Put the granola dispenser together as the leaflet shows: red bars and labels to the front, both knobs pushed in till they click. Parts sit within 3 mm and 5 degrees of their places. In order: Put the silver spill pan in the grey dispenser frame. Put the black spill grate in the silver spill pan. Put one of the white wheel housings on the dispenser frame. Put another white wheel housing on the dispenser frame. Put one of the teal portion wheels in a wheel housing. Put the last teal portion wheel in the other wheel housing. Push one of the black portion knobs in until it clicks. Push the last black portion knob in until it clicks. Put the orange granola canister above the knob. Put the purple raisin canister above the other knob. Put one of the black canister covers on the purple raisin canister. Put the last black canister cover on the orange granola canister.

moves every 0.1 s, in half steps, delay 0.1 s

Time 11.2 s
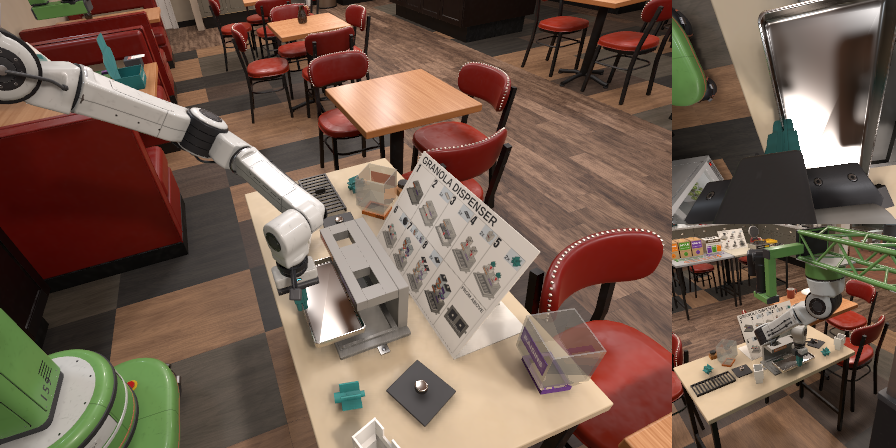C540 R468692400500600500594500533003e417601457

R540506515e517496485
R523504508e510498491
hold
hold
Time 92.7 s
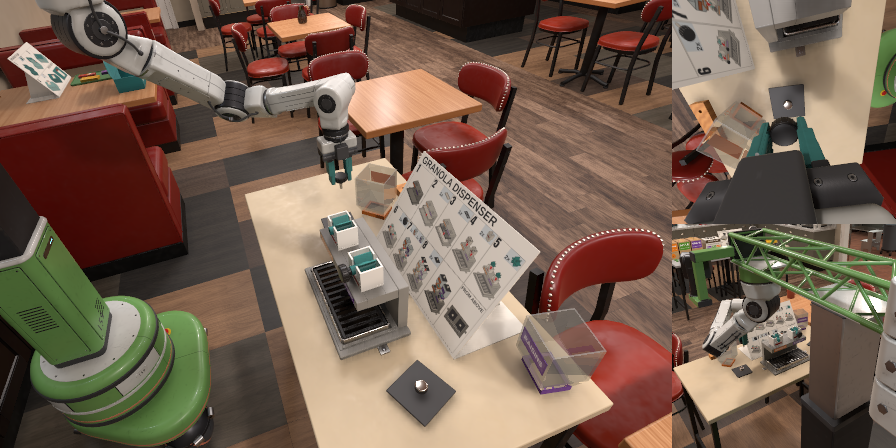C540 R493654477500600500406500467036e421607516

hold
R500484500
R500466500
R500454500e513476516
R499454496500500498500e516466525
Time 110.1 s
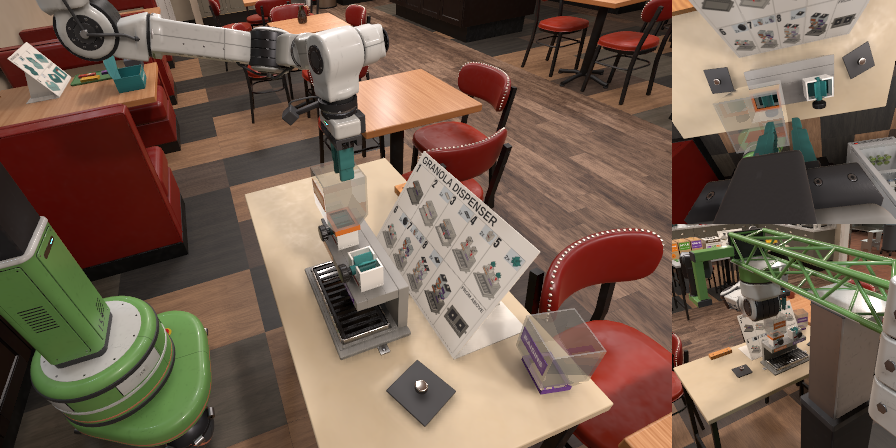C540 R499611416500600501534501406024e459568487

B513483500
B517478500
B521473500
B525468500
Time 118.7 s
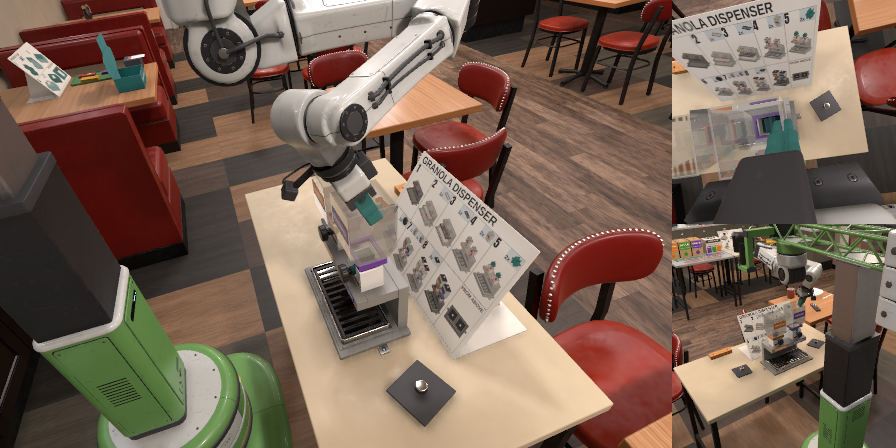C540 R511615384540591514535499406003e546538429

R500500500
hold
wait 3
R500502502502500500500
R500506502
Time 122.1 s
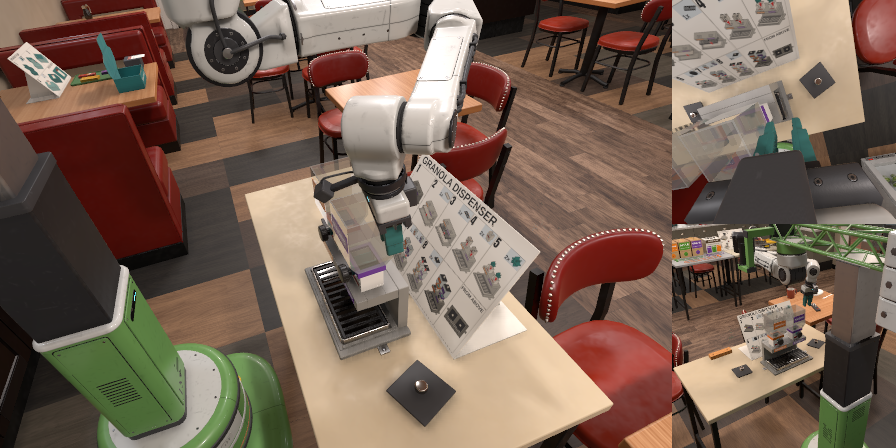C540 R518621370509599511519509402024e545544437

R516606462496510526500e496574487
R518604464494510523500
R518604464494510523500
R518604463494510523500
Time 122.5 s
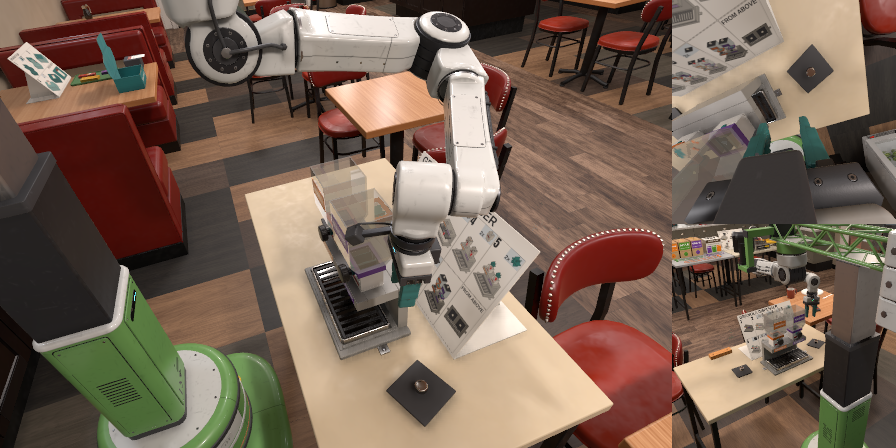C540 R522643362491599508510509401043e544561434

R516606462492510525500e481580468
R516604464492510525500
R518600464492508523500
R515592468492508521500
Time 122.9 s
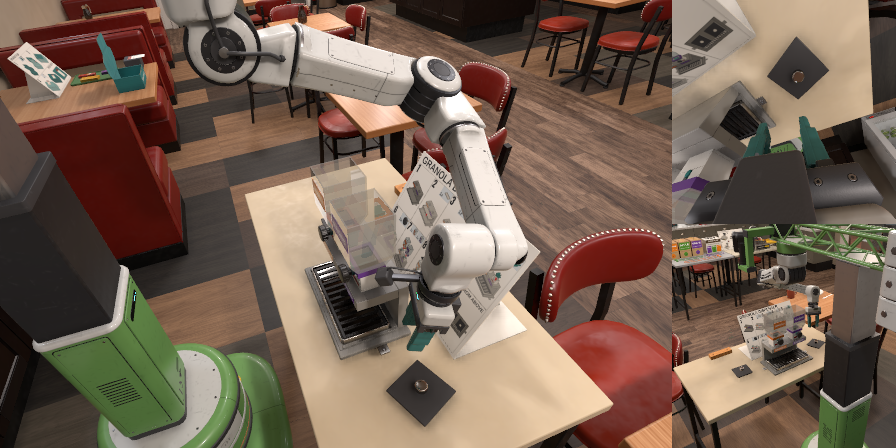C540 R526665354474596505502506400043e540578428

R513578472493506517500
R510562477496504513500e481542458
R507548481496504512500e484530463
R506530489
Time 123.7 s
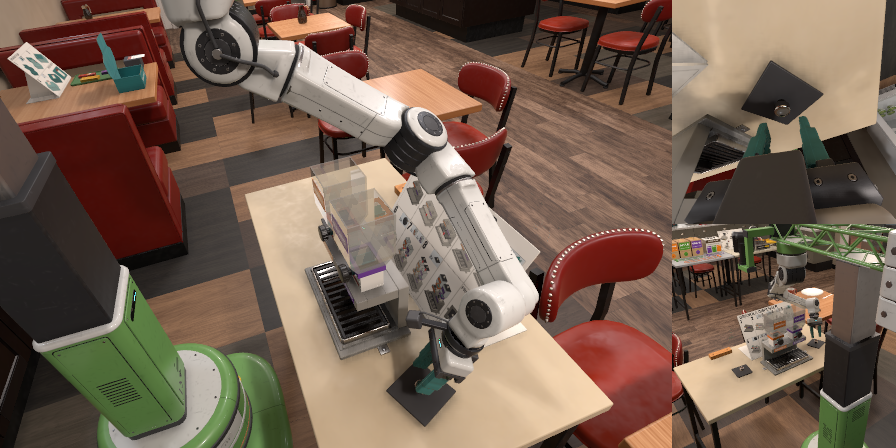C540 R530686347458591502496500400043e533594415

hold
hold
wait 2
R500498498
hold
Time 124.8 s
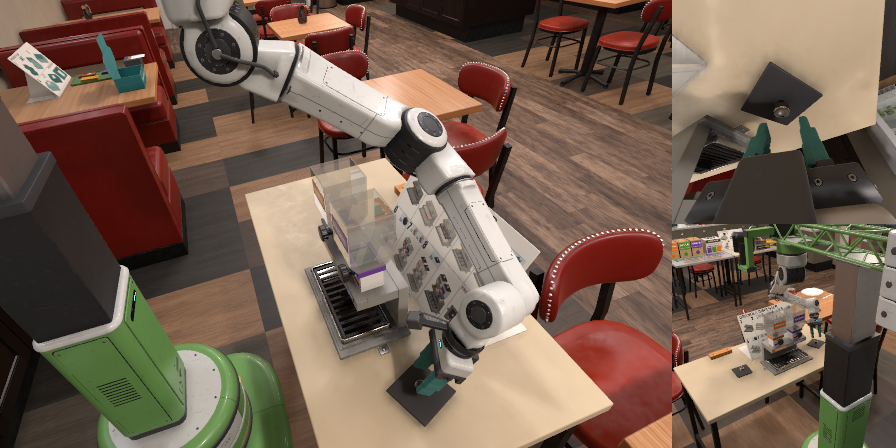C540 R530688347458591502496500400043e532595415

R500538500500500500471
R500522500
R500510500
hold
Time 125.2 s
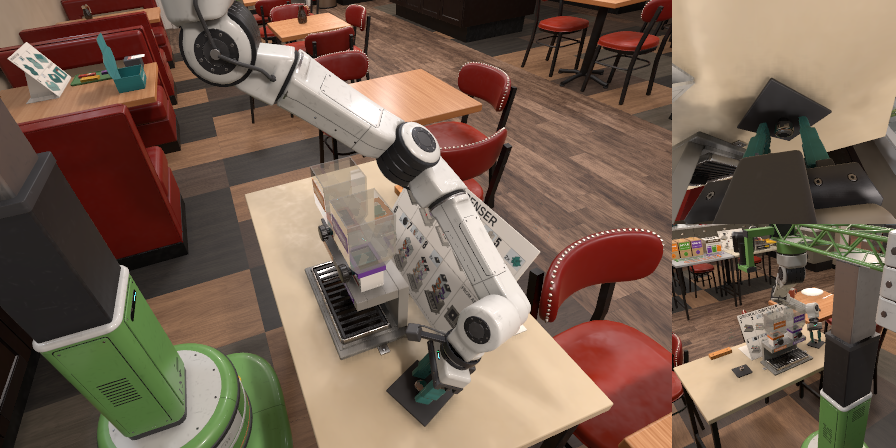C540 R529696347457590502496500400043e529599411

R500500500
hold
hold
hold
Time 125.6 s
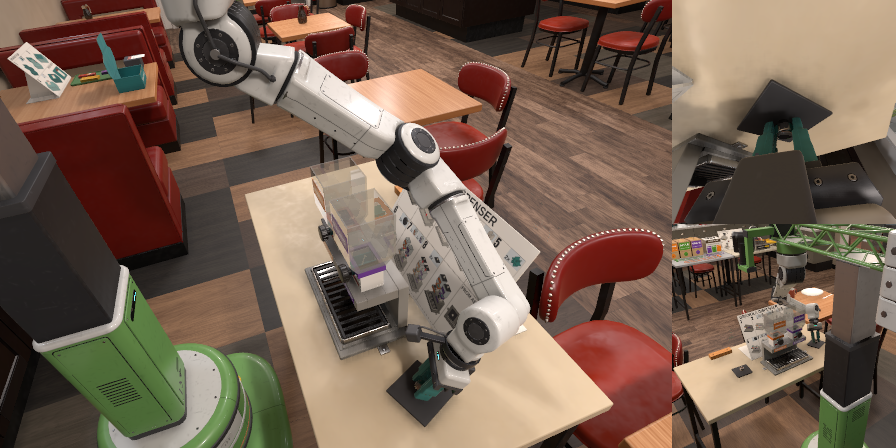C540 R529696347458591502496500400025e529599411

hold
R500476502
R499448504500498500500e522470526
R497422508500494500500e529456543
R492406513500490500500
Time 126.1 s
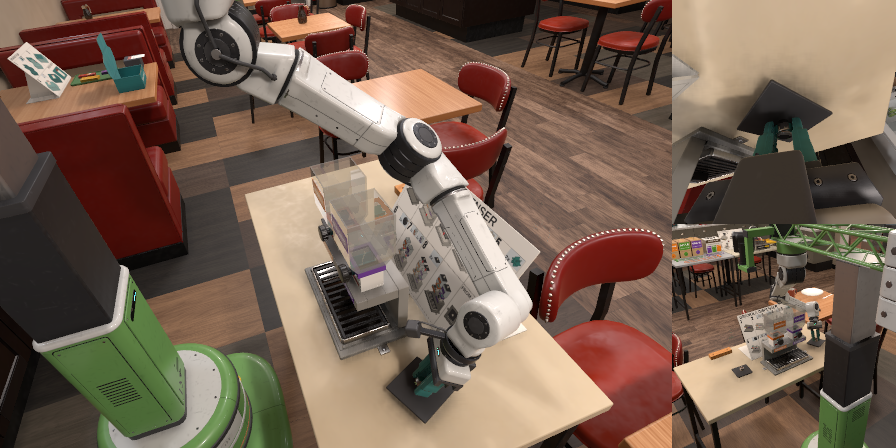C540 R530691347458591501496500400025e531597414

R488392520500486500500
R488382524500484502500e520446572
R486378526500482502500e519440570
R486376526502482502500e513440567
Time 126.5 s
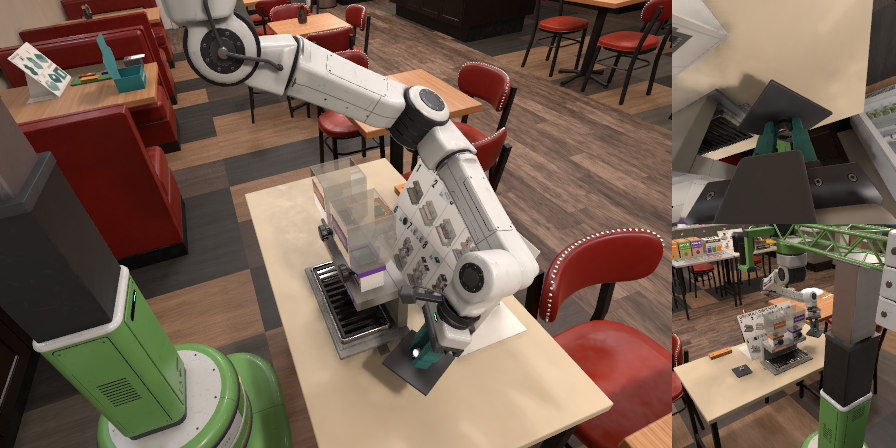C540 R527670351459591497505499400025e536586428

R486376526502480502500e508444564
R486376524500480502500e506440560
R486376524500482502500e503440557
R486376526500482502500e499438553
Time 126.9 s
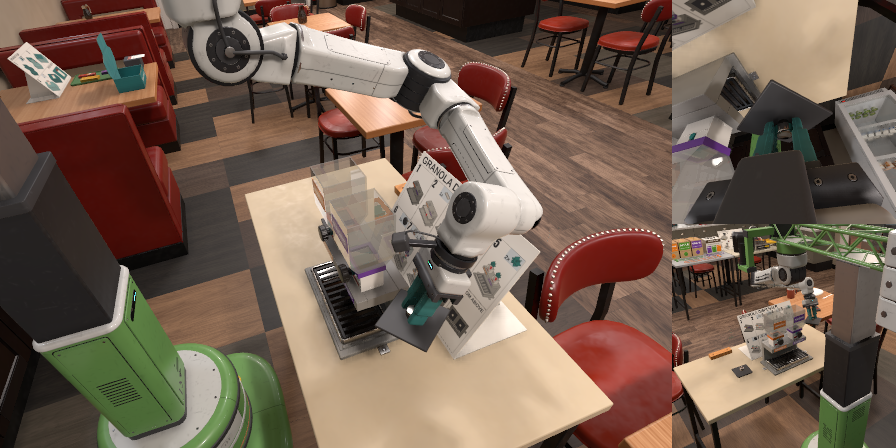C540 R525645356459591492519500402025e538574441

R487376526500482502500e496440550
R486378526500480502500e494436546
R483382532500476502500
R477392541500470500500
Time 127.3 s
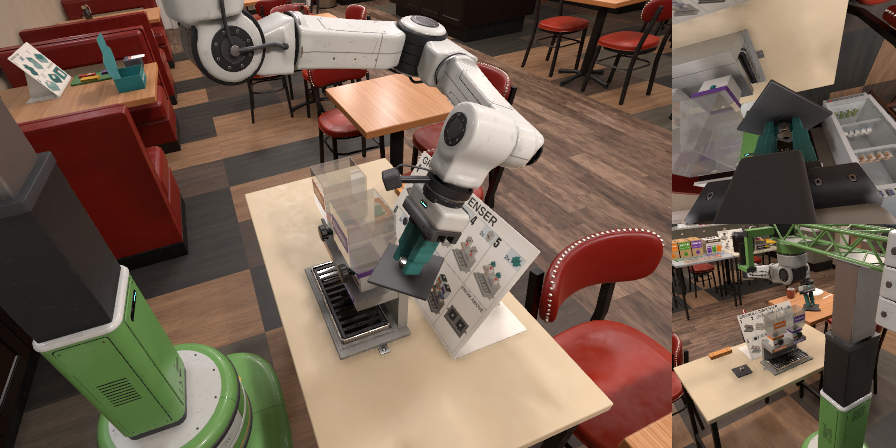C540 R522619362460591486533500405025e538560452

R467430563500454500500
R456470584500438502500e412482627
R450492595500432502500
R452496591500434502500
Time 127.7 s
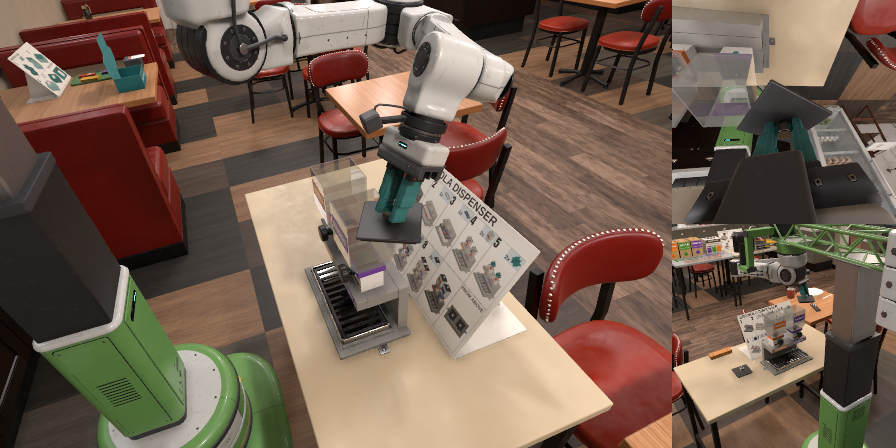C540 R515604375467591474561499421025e527552472

R461500575500444502500
R470508560500456500500
R479520539502472500500
R488528520502484500500
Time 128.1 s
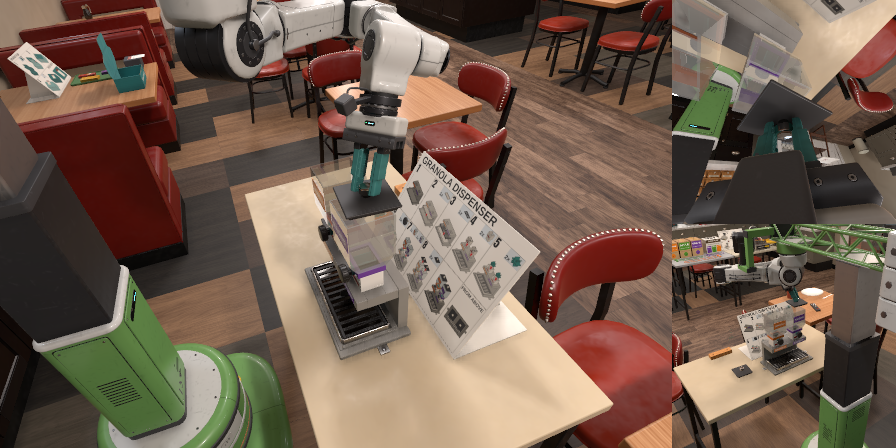C540 R507604391480591462588499452025e502552494

R497520508
hold
R500500500500500500500
hold
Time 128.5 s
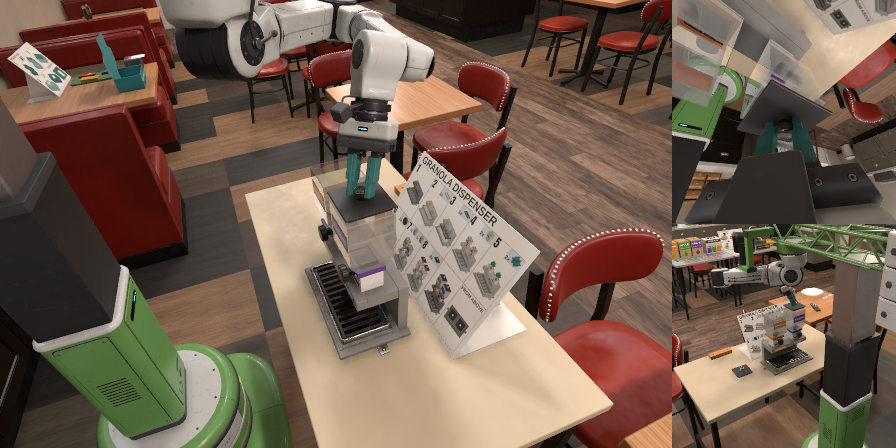C540 R506608394483591462591500458025e497554496

hold
R500500500
R500504502
R500508502
R500512502
R500512500
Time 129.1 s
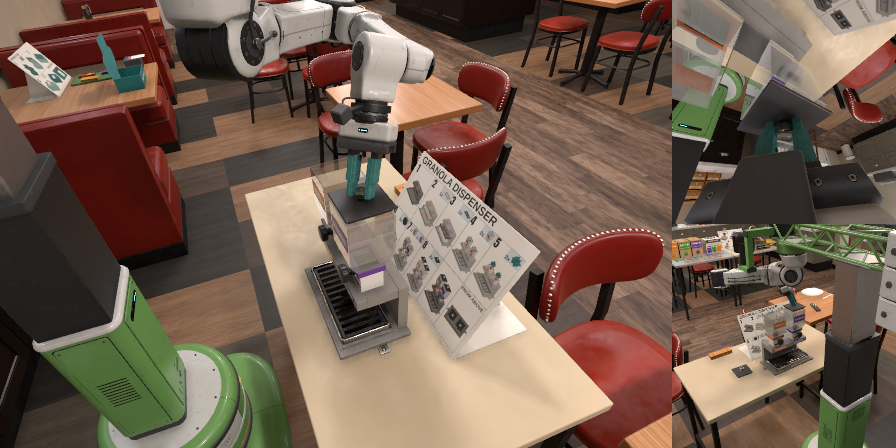C540 R506609394483591462591500458025e496555496

R500510500e497502504
R500510500e498504502
R500510500e498506502
Re500504500
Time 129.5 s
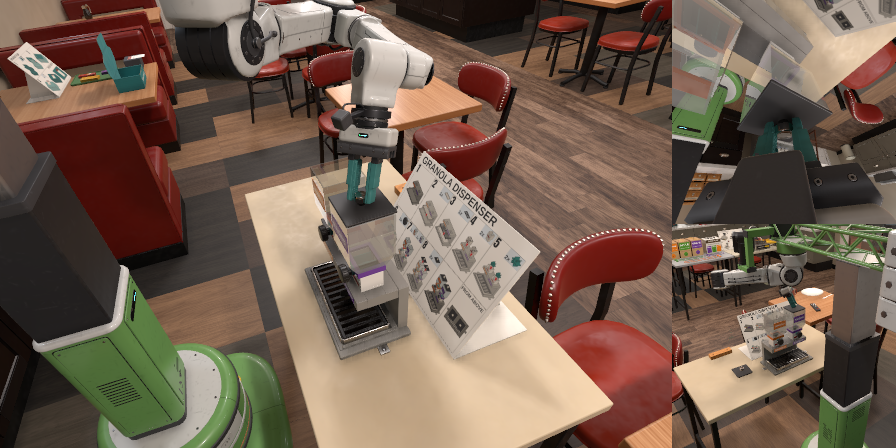C540 R506612394483591462591500458025e496556496

hold
hold
R500502500500500502518
hold
hold
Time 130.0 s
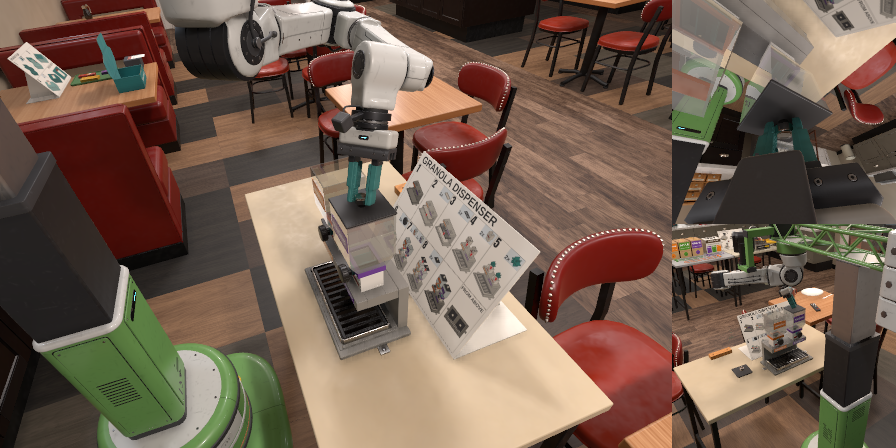C540 R506613394482591461591500458025e496557496

hold
hold
hold
R500492500
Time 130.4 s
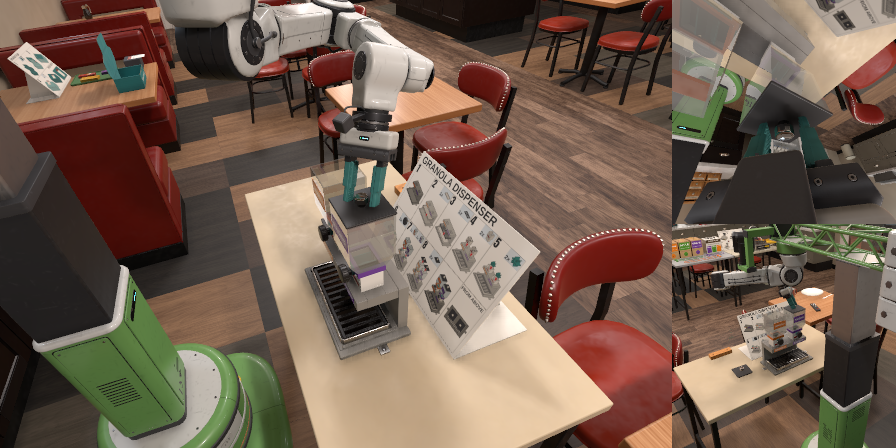C540 R506613394482590461591500458043e496557496

R500472500
R496452510e486492510
R491452539e445504523
R486466571
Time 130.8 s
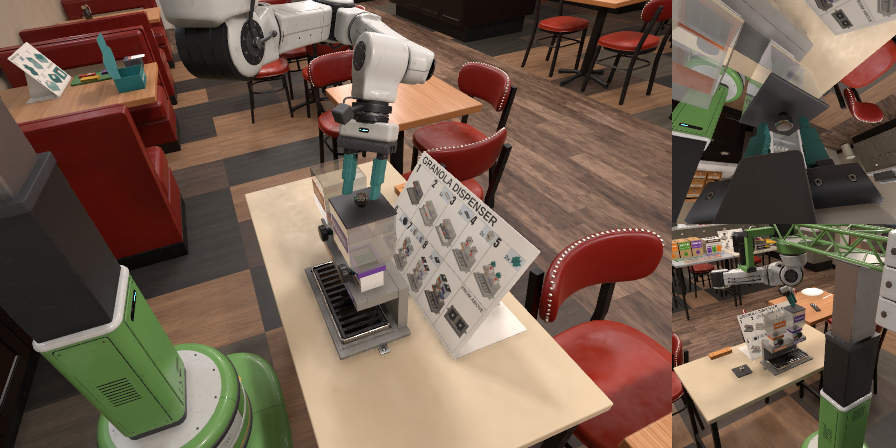C540 R506608395482591462591500458043e495555497

R480488594500502500500
R476506606500504500500
R475514611e341522520
R477516614500504500500e351518506
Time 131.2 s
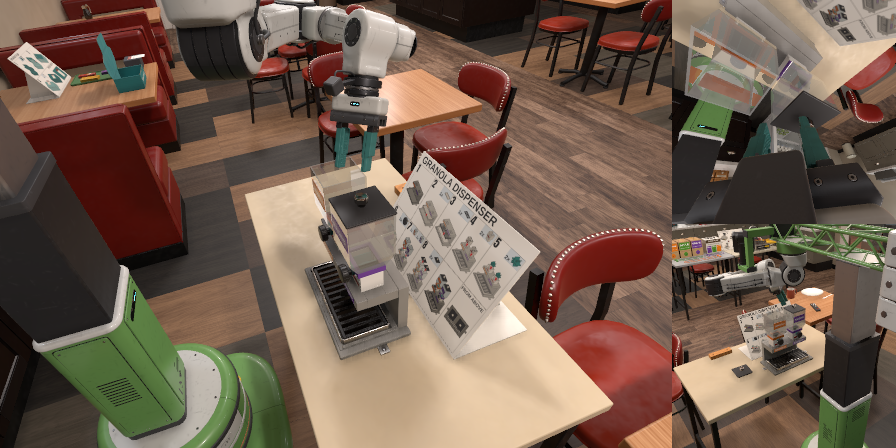C540 R502604412482590461590500457043e470556505

R477516614e365504496
R477518612502504500500e384490491
R477522612
R478532606
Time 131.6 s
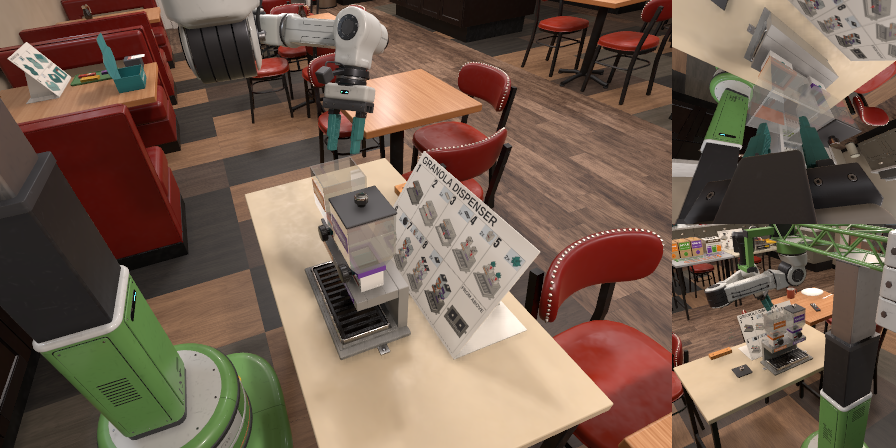C540 R498607436481590461589499455043e441558505

R483558590502502500500
R486582571502504500500
R489600555
R490606547e486540486
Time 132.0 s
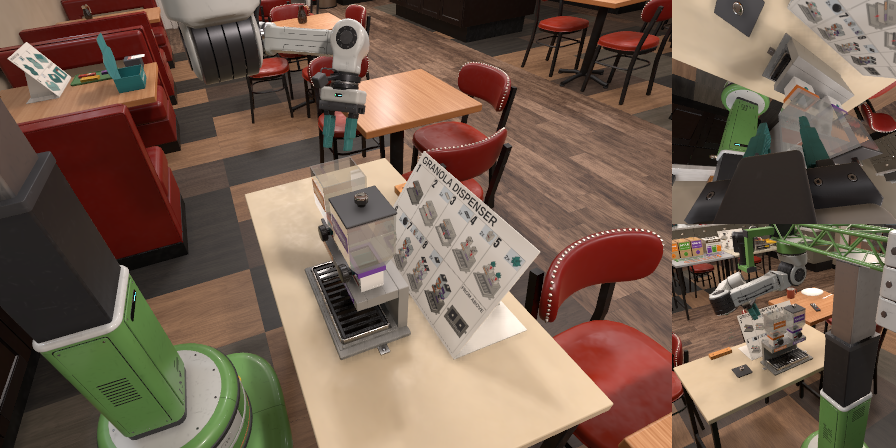C540 R494619454481590462589499454043e427561501

R493606543e489552482
R493604543502502500500e489556480
R491606543e495554479
R491606543e503542484
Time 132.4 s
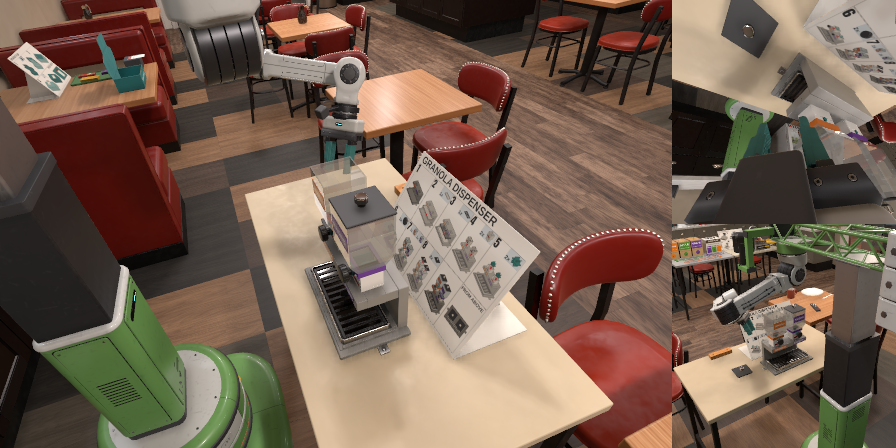C540 R492641464480590462588500453043e424572497

R491606543
R491604543
R491602541500502500500
R493598539
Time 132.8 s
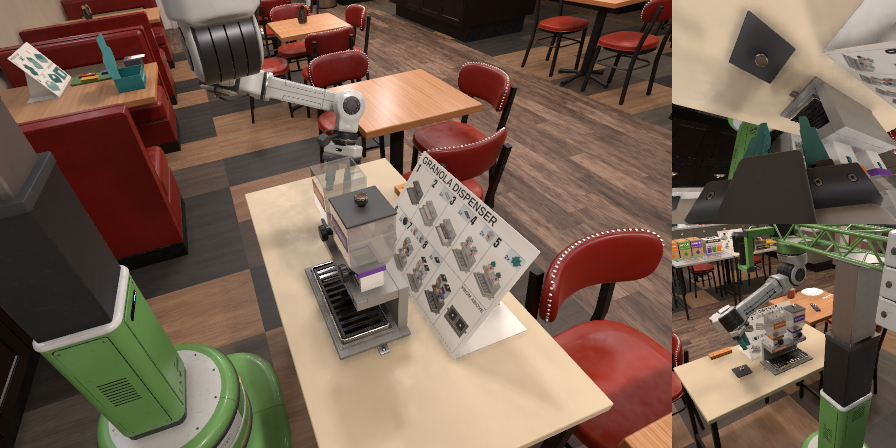C540 R490663473480590462588500453043e425581494

R494584536502502498500
R493568529e517524493
R494554521
R497540516
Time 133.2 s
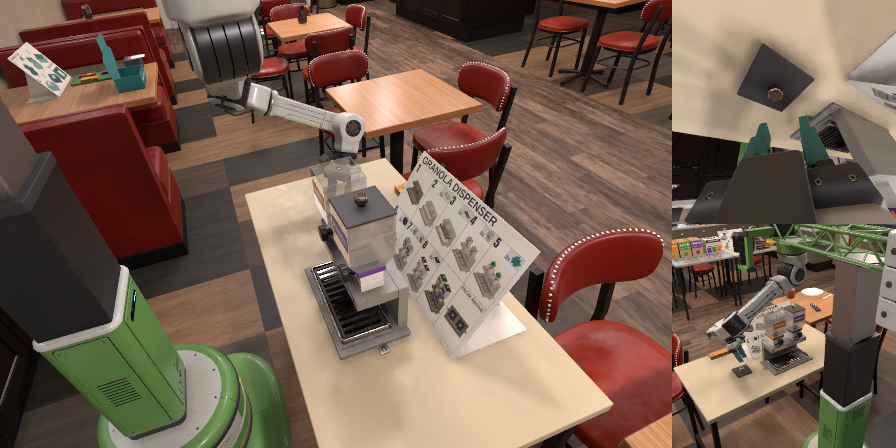C540 R489681480480590462587500451043e429589491

R499522508
R499506504
hold
hold
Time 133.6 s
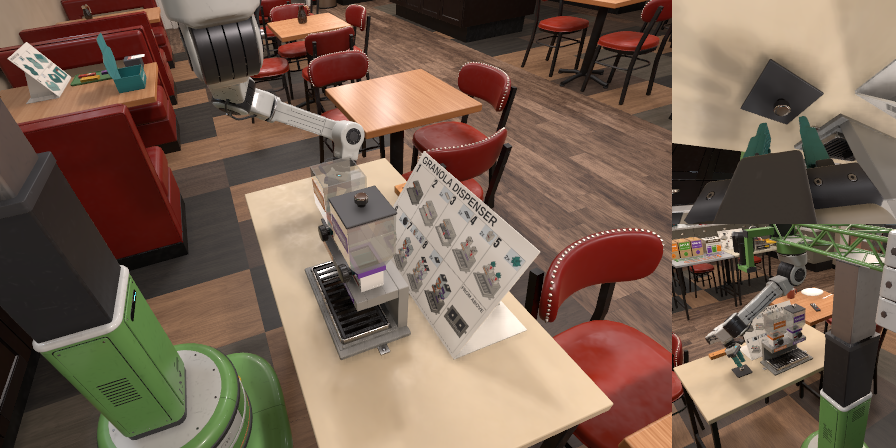C540 R488686482480591463587500451043e431592490

R500502500
R500522500
R502542500
R502546500
R500536502502502500471
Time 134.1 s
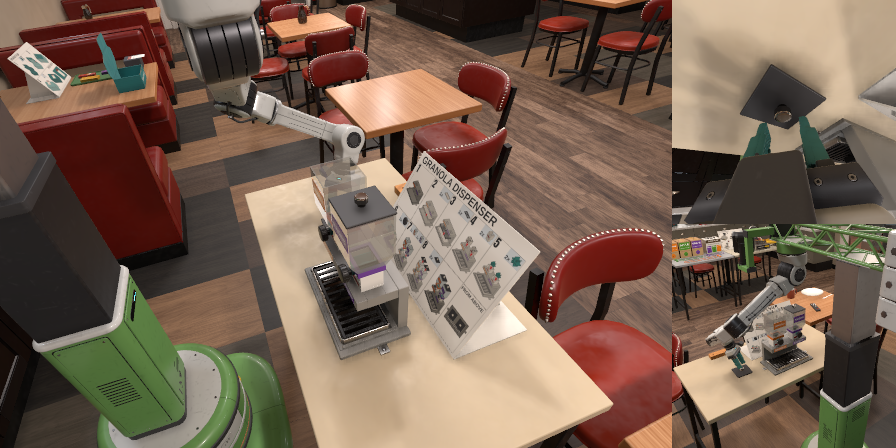C540 R489691482480591463587500452043e432594489

R500522500
R500510500500500500500
hold
hold
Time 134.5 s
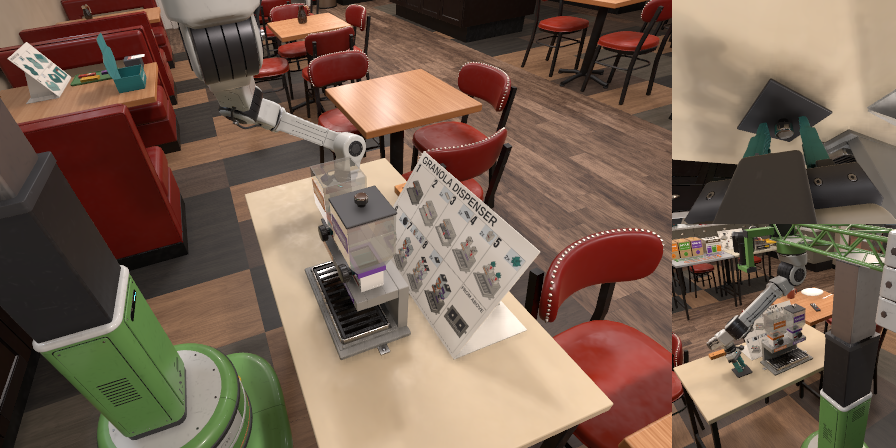C540 R489696483479591463587500451043e434597488

hold
hold
hold
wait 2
R500474498
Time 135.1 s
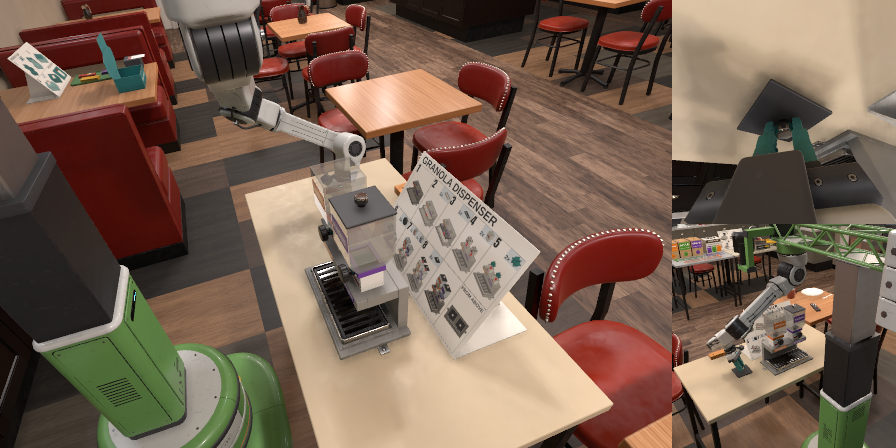C540 R489696483479591463587500451025e434597488

R501446496
R502420490e472456520
R501406480e472450522
R503394472e470448521
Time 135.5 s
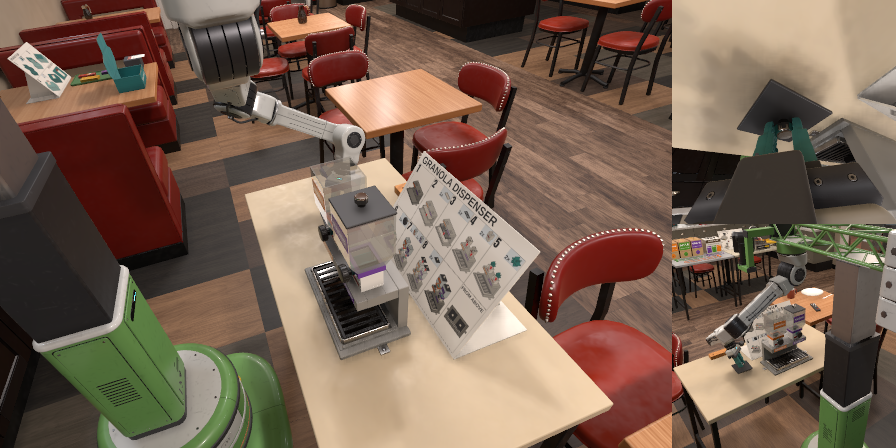C540 R489687482480591463587500451025e431592490

R504390466500498500500e471450517
R504388464e475450516
R502388466498498502500e479450515
R502388466
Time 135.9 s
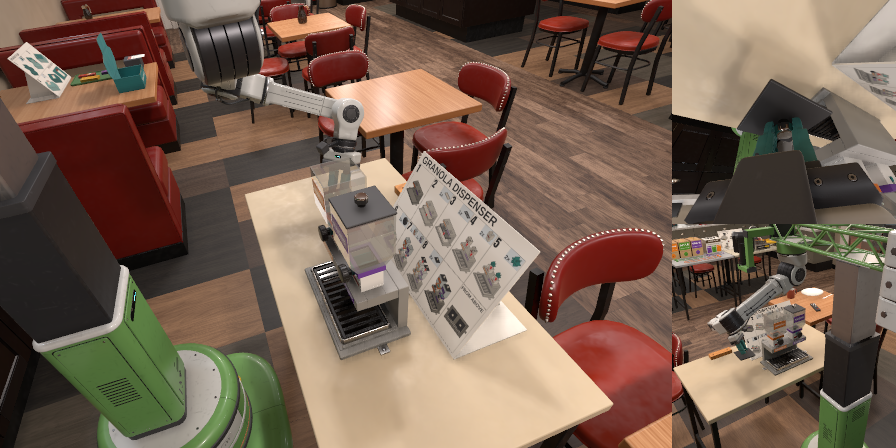C540 R490664475480591464588500452025e424581494

R504388466
R504388464498498500500
R504388464
R502388466e502448514
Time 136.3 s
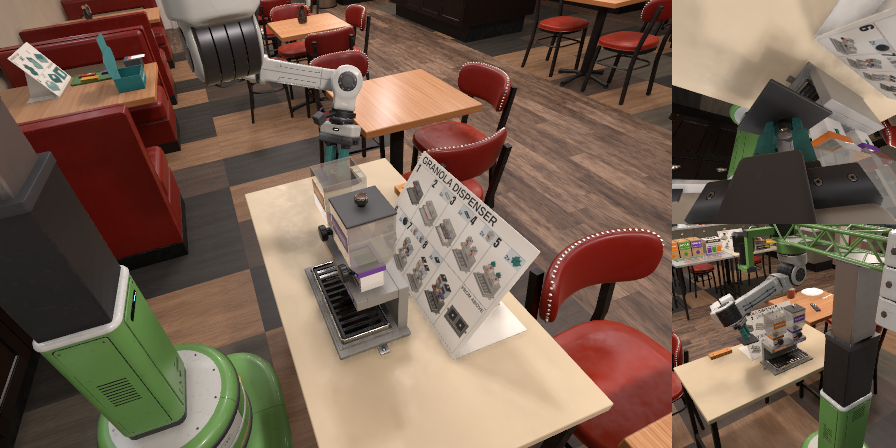C540 R490641468480591463588500453025e421571496

R504388466e505444517
R504388464500498500500e508444515
R505392458e512450514
R506412438498498502500e524462516
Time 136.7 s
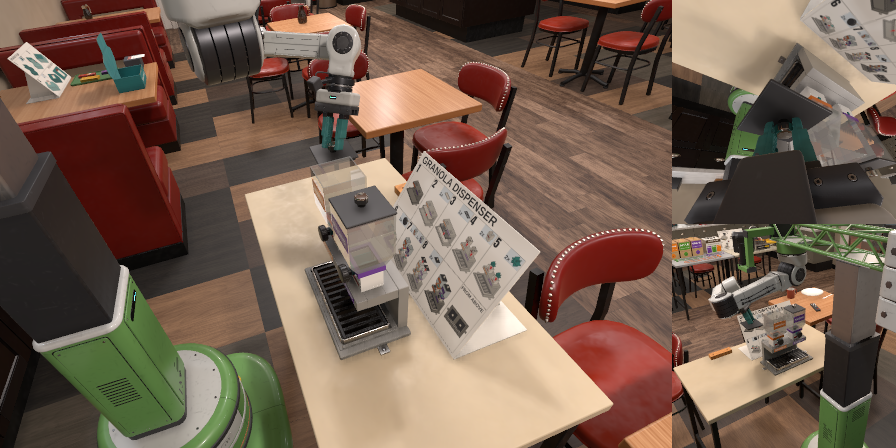C540 R491618461481591463589500454025e421560500

R510438416498496502500
R513468399498496500500
R512488394498496500500
R510500402498496500500
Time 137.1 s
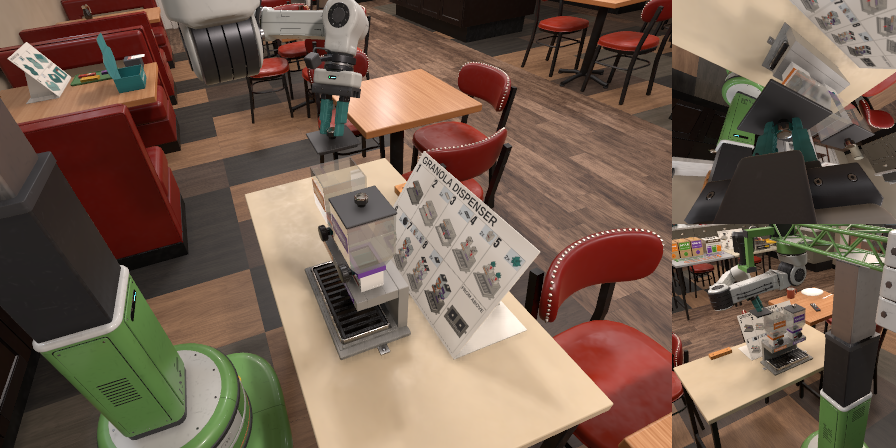C540 R492604445481591463590501455025e429555503

R509506420
R507520444
R504528466498498500500
R502520486
